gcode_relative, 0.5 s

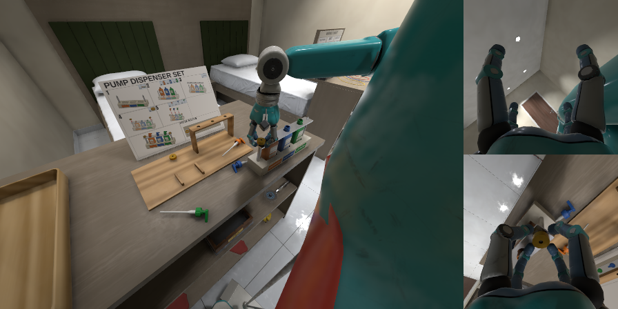R 302 -440 916, -1 -1 -100, 95 -31 0, 35, tips 0 -24 122, 24 0 123, 0 25 123, -24 0 123. L 229 105 1492, -71 -41 57, -59 79 -17, 126, tips 0 73 123, 73 0 123, 0 -73 123, -73 0 123. Base. Head -52 41. Camera 128 -66 1210, 47 -59 -66, -78 -62 0

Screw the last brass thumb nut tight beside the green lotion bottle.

T1 G91 G1 X15.7 Y9.4 Z24.3 A0.0 B0.1 C3.7 S42.5
T1 M100 (thumb) 0.0 -3.7 0.1
T1 M100 (index) 1.5 0.0 0.1
T1 M100 (middle) 0.0 2.8 0.0
T1 M100 (ring) -2.9 0.0 0.7
